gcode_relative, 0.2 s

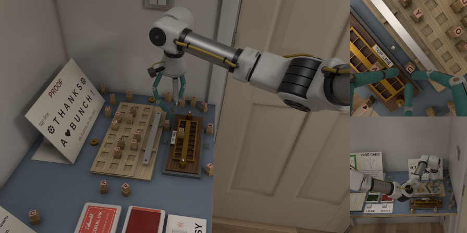R 599 -520 89, 2 2 -100, 68 -73 0, 23, tips 0 -27 200, 11 6 199, -12 7 199. Base. Camera 234 145 691, 35 -68 -64, -87 -49 5

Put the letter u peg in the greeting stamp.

G91 G1 X5.4 Y-2.1 Z-17.4 A-0.2 B0.7 C-6.3 S23.2
